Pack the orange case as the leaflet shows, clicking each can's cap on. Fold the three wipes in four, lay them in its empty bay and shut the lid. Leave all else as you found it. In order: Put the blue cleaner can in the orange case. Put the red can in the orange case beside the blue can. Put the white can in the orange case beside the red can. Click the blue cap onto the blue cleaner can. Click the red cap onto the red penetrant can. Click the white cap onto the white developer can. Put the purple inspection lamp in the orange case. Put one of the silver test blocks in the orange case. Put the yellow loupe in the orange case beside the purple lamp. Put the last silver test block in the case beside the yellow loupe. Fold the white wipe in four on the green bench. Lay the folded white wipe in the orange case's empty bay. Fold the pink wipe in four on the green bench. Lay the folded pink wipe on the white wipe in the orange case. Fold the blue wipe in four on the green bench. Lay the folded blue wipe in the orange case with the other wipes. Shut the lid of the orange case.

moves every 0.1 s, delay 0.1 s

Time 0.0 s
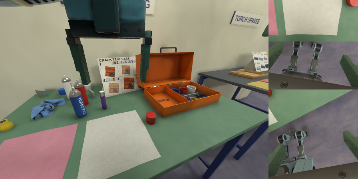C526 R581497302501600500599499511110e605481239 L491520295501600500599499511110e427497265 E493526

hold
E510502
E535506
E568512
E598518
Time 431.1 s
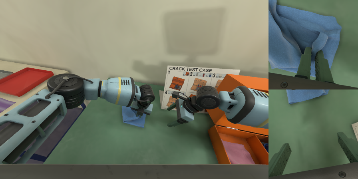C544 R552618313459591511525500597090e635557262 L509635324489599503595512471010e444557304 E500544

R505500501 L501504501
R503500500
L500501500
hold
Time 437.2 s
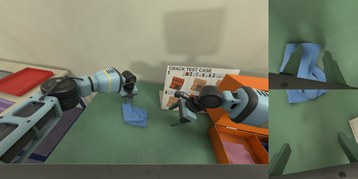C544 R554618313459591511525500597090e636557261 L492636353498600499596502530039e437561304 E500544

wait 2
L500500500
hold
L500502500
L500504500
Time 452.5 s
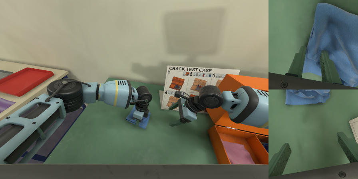C544 R554618313459591511525500597090e636557261 L508636313492598481539521590028e440562304 E500544

hold
hold
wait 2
L500502501500500500495
L501503502500500500489
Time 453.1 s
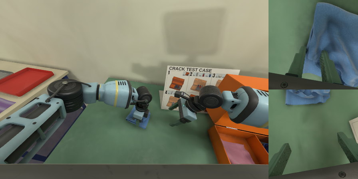C544 R554618313459591511525500597090e636557261 L508636313492598481539521590028e440562304 E500544

L501503502
L501502502500500501494
L501502503
L501502503500500500497
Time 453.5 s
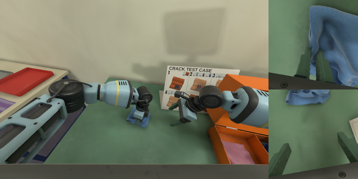C544 R554618313459591511525500597090e636557261 L508637314492598481538521590011e441562304 E500544

L501502503
L501502503
L501503503
L501503503
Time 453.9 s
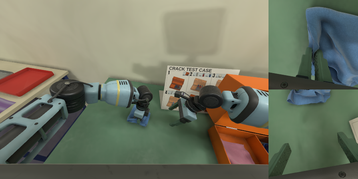C544 R554618313459591511525500597090e636557261 L509637315492598481539521590008e442562304 E500544

hold
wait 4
L501501500
L501499500
L502497500
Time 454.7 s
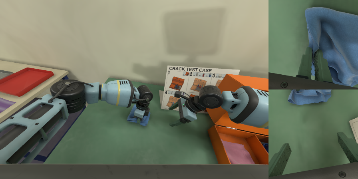C544 R554618313459591511525500597090e636557261 L509637315492598481538521590008e443562304 E500544

L502496499500500500495
L502495499
L501495499
hold
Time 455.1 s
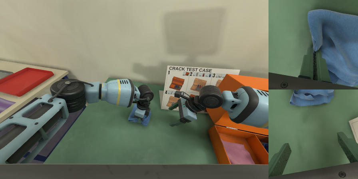C544 R554618313459591511525500597090e636557261 L510635315492598481539521590003e443561304 E500544

L500499500
hold
hold
L500500499500500500510
L499500498
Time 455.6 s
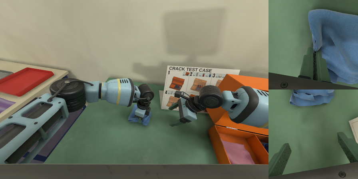C544 R554618313459591511525500597090e636557261 L510634315492598481538521590003e443561304 E500544

L499500498
L499501498
L499501498
hold
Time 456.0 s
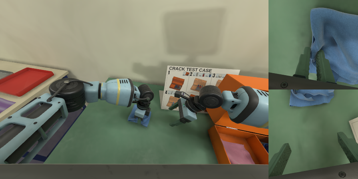C544 R554618313459591511525500597090e636557261 L509635314492598481538521590013e442561304 E500544

hold
hold
L500500500500500500495
hold
hold
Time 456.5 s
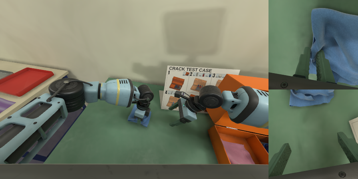C544 R554618313459591511525500597090e636557261 L509635314492598481538521590007e442561304 E500544

hold
L501500501500500500495
hold
hold
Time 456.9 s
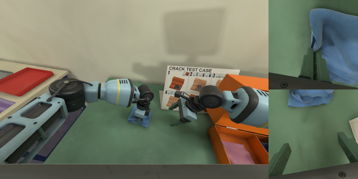C544 R554618313459591511525500597090e636557261 L510635314492598481538521590003e442561304 E500544

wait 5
L502500498
L504499497
L505499496
L504498496
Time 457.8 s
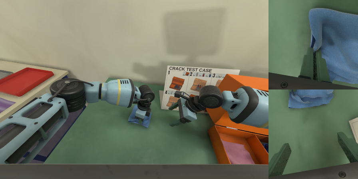C544 R554618313459591511525500597090e636557261 L511634313492598481539521590003e443561304 E500544

L504499496
L504499497
L503499498
hold
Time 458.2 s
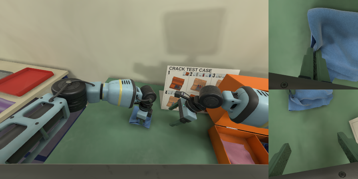C544 R554618313459591511525500597090e636557261 L512634312492598481538521590003e444561304 E500544

hold
hold
L500496500
L500492500
L500490501
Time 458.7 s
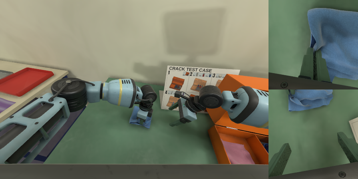C544 R554618313459591511525500597090e636557261 L512632312492598481539521590003e444560304 E500544

L500491501
L500491501
L500490501
L500490501
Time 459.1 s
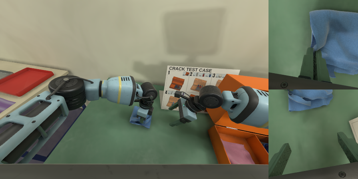C544 R554618313459591511525500597090e636557261 L512629312492598481539521590003e444558304 E500544

L501491501
L500494501
hold
L500500500
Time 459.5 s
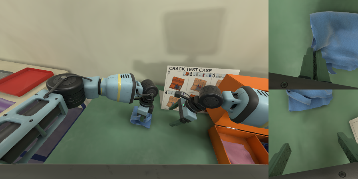C544 R554618313459591511525500597090e636557261 L513625312492598481539521590003e444556304 E500544

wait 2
L501497500
L503493500
L504491500
L503491500
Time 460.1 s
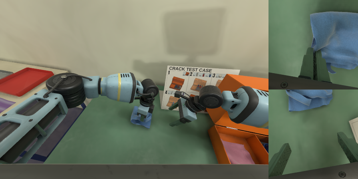C544 R554618313459591511525500597090e636557261 L513623312492598481539521590003e444555304 E500544

L503492500
L503492500
L502495500
hold
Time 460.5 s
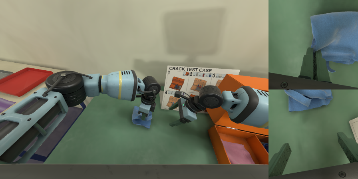C544 R554618313459591511525500597090e636557261 L514620312492598481539521590003e445554304 E500544

hold
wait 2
L503499499
L507499497
L508499496
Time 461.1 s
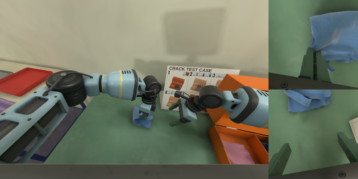C544 R554618313459591511525500597090e636557261 L516620312492598481539521590003e446553304 E500544

L508499496
L508498496
L507498497
L504499499
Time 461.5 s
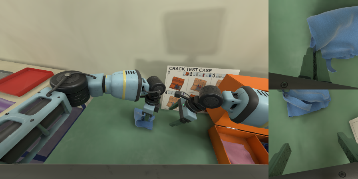C544 R554618313459591511525500597090e636557261 L519619310492598481539521590003e449553304 E500544

hold
hold
R495503501501500501497 L500500500500500498500
R489507502501500503491 L500500500499499496500
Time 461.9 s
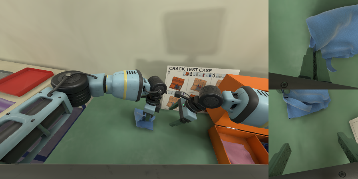C544 R554618313459591511526500597090e636557261 L520619310492598481539521590003e450553304 E500544

R483512503501500505500 L500500500498499493500
R479515504501500507494 L500501500498500491500
R477516504501500507500 L500501500498500491500
R477516503502501507494 L499500499497500491500
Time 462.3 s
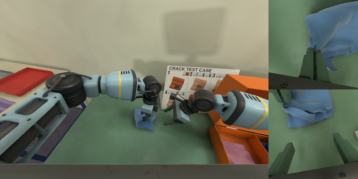C544 R545625315451586513525500597075e632562265 L520619310504597478540519590003e443556304 E500544

R477516504502501507500 L499500500497500491500
R477516504502500507494e491511509 L500500500498500491500
R477515504502500508500 L500500500498500491500
R478515504502500507497 L500500500498500491500
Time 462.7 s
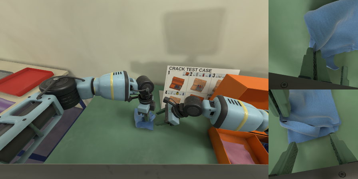C544 R536631317444581515526500597063e629567268 L519619310515596475542516589003e437558304 E500544

R483513503501500506500 L500501499498500493500
R487508502501500504500 L500500500498500495500
R494504502 L500499500499500497500
L500500500
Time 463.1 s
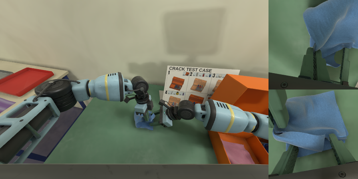C544 R529636318438577517526500597060e625572271 L519619310525593472544515589003e432562304 E500544

R500500500
hold
hold
R501502500
R501504500
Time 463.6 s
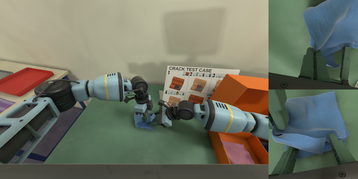C544 R529637318438577517526500597060e625572271 L519619310525593472544515589003e432562304 E500544

R501505500
R501505500
hold
hold
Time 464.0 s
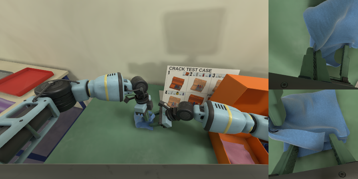C544 R530638318438577517526500597060e625573270 L519619310525593472544515589003e432562304 E500544

R500500500
hold
hold
R500502500
R500503500
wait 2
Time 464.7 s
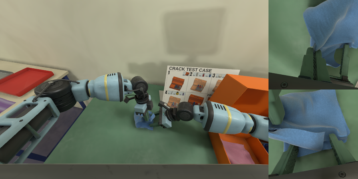C544 R530639318438577517526500597060e625573270 L519619310525593472544515589003e432562304 E500544

R500502500
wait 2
R500502500500500500500 L503502499e503497501
L506503498
L508504498
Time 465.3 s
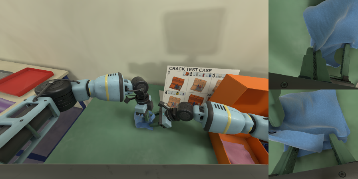C544 R530639318438576517526500597060e625574270 L521620309525593472544515589003e433561304 E500544

L508504499
L508504499
L508504499
L507504498
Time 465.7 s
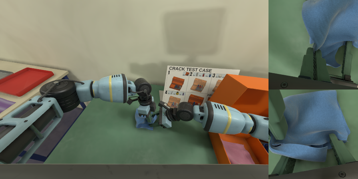C544 R530639318438576517526500597060e625574270 L524621309525593472544515589003e436562304 E500544

L507504498
L508504498
L507504499
L504502499
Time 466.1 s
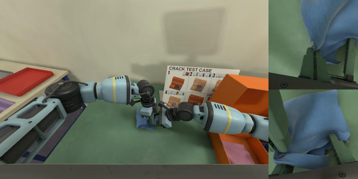C544 R530639318438576517526500597060e625574270 L527623308524593472544515589003e439563304 E500544

hold
L502500499
hold
R500502500500500500503
R503499499 L501501499
R507495498499501499504
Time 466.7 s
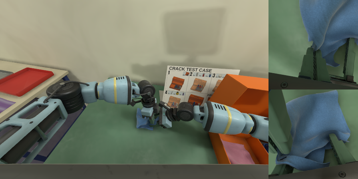C544 R530639318437576517526500597063e626573270 L527623308524593472544515589003e440563304 E500544

R511490496499500497500 L500502500
R515488495499500496500
R517487495499500495500 L499502500
R518488494499500495505 L499502500
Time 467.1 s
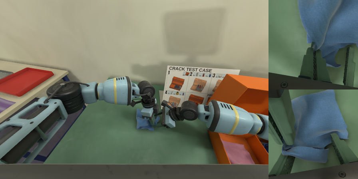C544 R535635316440579516526500597066e629569267 L527624308525593472544515589003e440564303 E500544

R518488494499500494500 L500503500501500501500
R518488494499500494500 L500504500501500503500
R518488494499500494500 L500505499501500505500
R519488494498500494505 L500506499502500507500
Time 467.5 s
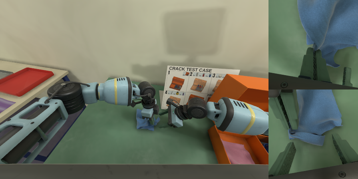C544 R542630313446583515526500597071e632566264 L527625308523593473544515589003e441564303 E500544

R519488494498500494500 L500507499503500508500
R518488494499500495503 L500507499502500508500
R518489494499500495500e507488491 L500507499502500508500
R517488494498499494500e506487493 L500507499502500507500
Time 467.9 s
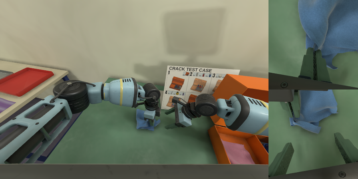C544 R551624310454588513526500596079e636560259 L527629307511596476542518589003e448562303 E500544

R514490496498500495500 L500507499502500507500
R510494497499500497500 L500507499502500507500
R506497498 L500507498502500508500
R502499499500500499500 L500506498502500508500
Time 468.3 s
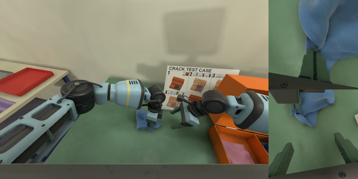C544 R556620309459591511526500597079e638557256 L527632307500598479540519590003e454562302 E500544

L500505499502500506500
L500504499501500504500
hold
hold
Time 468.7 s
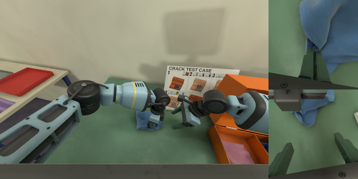C544 R557620308460591511526500596079e638557257 L527634306493598481538521590003e458562301 E500544

hold
L499500499500500500510
L499500497500500500523
L498500495
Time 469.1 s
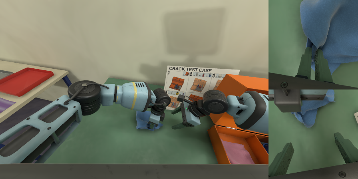C544 R556620308460591511526500596079e638557257 L527634306492598481538521590016e458562301 E500544

L497500493501501500504
L497500492
L498500492
L499500494
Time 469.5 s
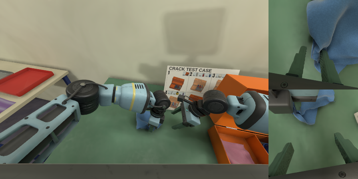C544 R556620308460591511526500596079e638557257 L526634302492598482539520590027e456561302 E500544

L499499495
hold
hold
hold
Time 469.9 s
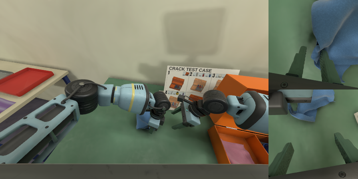C544 R556620308460591511526500596079e638557257 L526634301492598482539520590027e455561302 E500544

L498491500
L497482499499499501500
L496477499
L496479498
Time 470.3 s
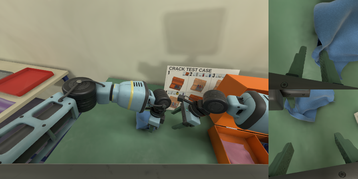C544 R556620308460591511526500596079e638557257 L525627301492598481538521590027e454558303 E500544

L497487499
L499496500
hold
L500500500
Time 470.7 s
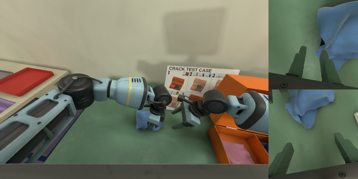C544 R557620308460591511526500596079e638557257 L524624300492598481538521590027e453556303 E500544

L499500500500500500503
L493498503501501499500
L486495506502503498500
L478492508504505498500
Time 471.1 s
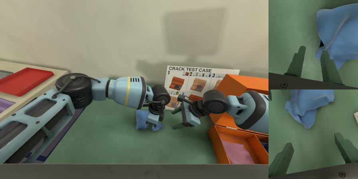C544 R556620308460591511526500596079e638557257 L521623302493598482540519590030e449555304 E500544

R499500500 L472490510505506497505
R495499500499501499500 L469488512505506497500
R490499499498503498496 L469488513505506497503
R485499499497506496500 L469488512505507497500
